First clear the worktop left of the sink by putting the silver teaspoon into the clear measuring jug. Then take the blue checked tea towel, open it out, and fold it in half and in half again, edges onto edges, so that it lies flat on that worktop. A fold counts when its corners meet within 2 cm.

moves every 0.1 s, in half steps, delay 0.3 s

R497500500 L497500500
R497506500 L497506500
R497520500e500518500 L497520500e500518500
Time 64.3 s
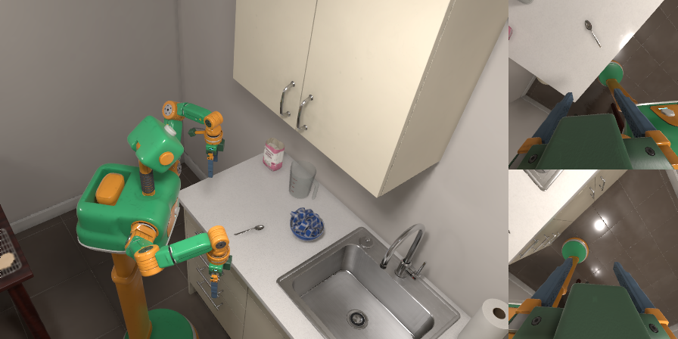C545 R491826451501600500486500401080e443781439 L480821576500600501486501401080e440775605

R497536500e501536501 L497536500e500536500
R499546501e500546500 L497546500e500546500
R499548501e501546499 L499548501e501546501
R497544500e501544499 L499544501e501544501
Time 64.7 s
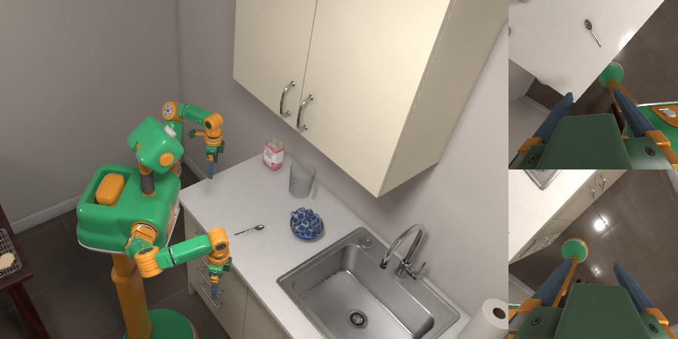C545 R491831451501600500486500401080e442785439 L479826576500600501486501401080e440779605

R497532500e501538504 L497532500e501538496
Re501522504
hold
L497500500
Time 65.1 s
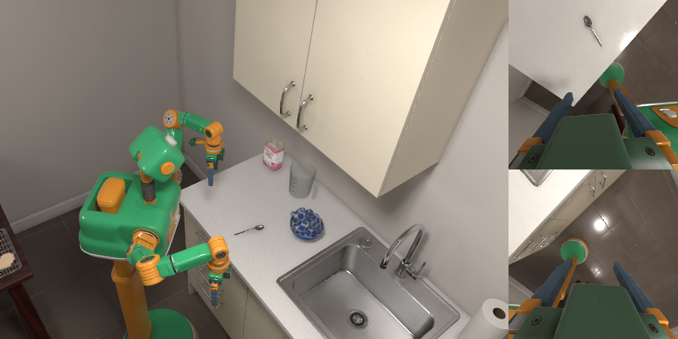C545 R491840451501600500486500401080e443794439 L480835576500600501486501401080e440788606

hold
hold
hold
L499502496496500499500
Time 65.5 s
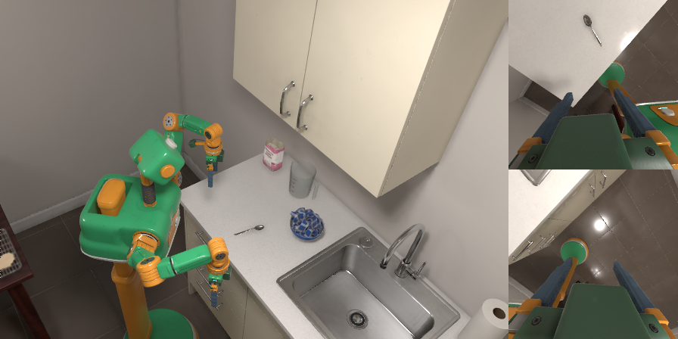C545 R491840451501600500486500401080e443795439 L479835576500600501486501401080e440789605

L500504486487496499500
L501506473476494499500e494510511
L504506456462490499500e490516516
L508500438446486497500e489524523
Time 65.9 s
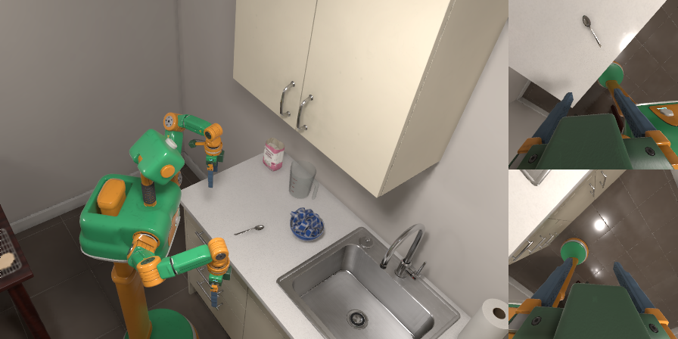C545 R491840451501600500486500401080e443795439 L480835574500600497487497401080e440790606

L515486422432482497500e487534530
L522468412421476500500e489542534
L529444408409470503500e493552535
L541418414398466509500e496560538
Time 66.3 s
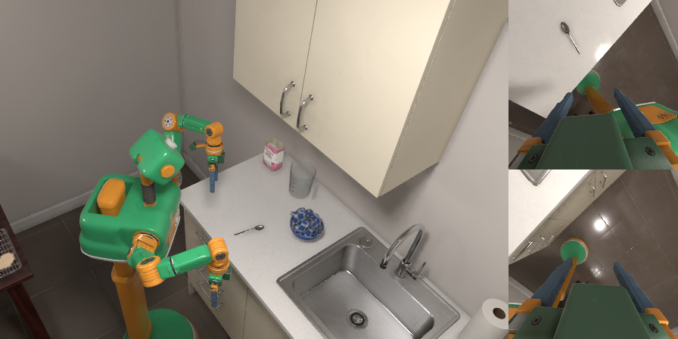C545 R491840451501600500486500401080e443795439 L482835562503592461496461408080e438795611

L554394426388462516500e503568537
L568380452386458527500e513574532
L583380481384456543500e521576527
L599400505387458560500e534576520
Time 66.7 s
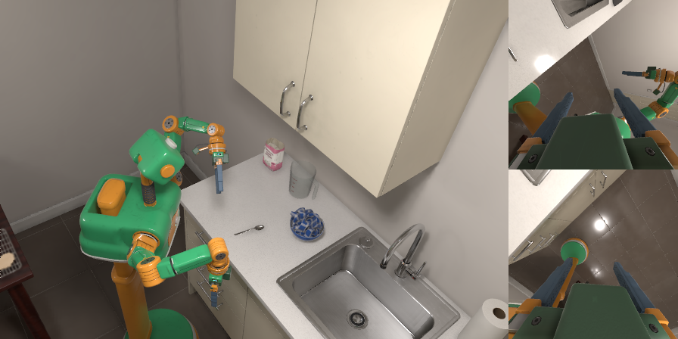C545 R491840452501600500486500401080e443795439 L491819544515545412518411458080e437806618

L615442518397460575500e544572513
L620498512413466591500e554562503
L615560490431472606500
L595618462451478618500
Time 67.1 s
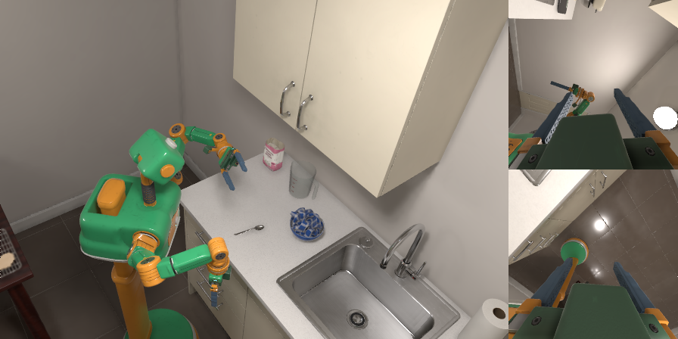C545 R491840452501600500486500401080e443795439 L511800543540482410555426539080e444822622

Re500500500 L563660442472484622500e571526477
Re500500500 L529686436495486624500e571504471
L503690455510482620500e568488469
Re501498501 L482680485522474612500e559478466
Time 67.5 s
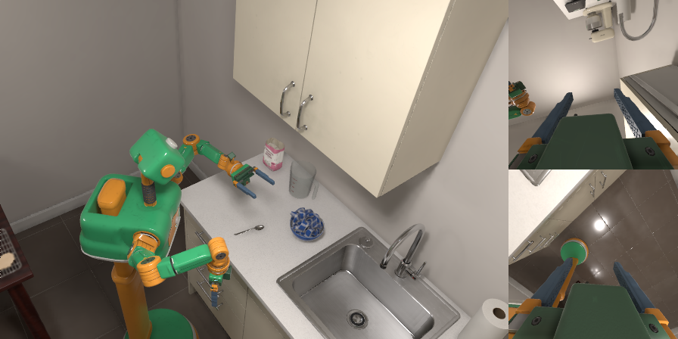C545 R491840452501600500486500401080e442795439 L532821537567495426574504567080e458832619

Re503500503 L473652518530466597500e551464466
L468620547536460583500e541458470
L463592568538458569500e531456472
L458568579541456558500e525450469
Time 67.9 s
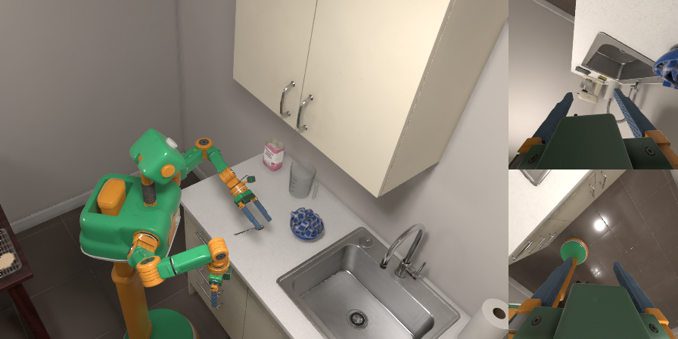C545 R491840451501600500486500401080e442795439 L530858533559555441539544581080e470828613

L458544585541458547500e518454473
L461524582537460537500e513458476
L463512574534466528500e508460477
L468502564530470521500e506466480
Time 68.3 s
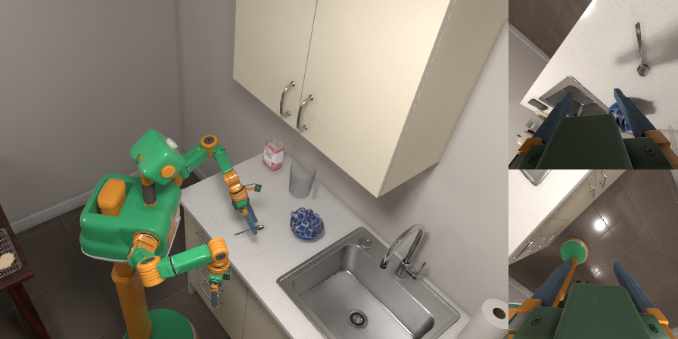C545 R491840451501600500486500401080e442795440 L522873549540589478494527596080e474818608

L476496550521476515500e504478484
L485496533516484510500e504486490
L490498516
hold
